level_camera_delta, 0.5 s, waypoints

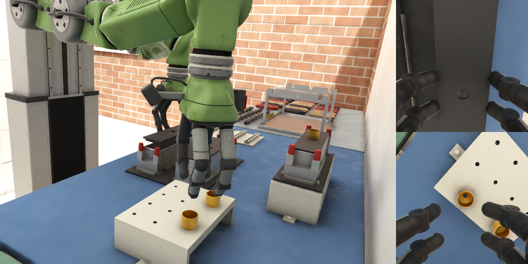R 19 184 406, 0 100 0, -27 0 96, 41, tips 18 -29 146, 18 29 146, -18 29 147, -18 -29 146. L -51 230 824, -1 100 0, -88 -1 48, 50, tips 19 34 147, 18 -32 146, -18 -32 146, -18 34 146. Base. Camera 325, 2 27 96, 100 -8 0

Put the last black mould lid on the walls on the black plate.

R500501500500500500501t500500500i500500500m500500500r500500500 L500510498500500499486t500483496i500523493m500523493r500477494 B500500500
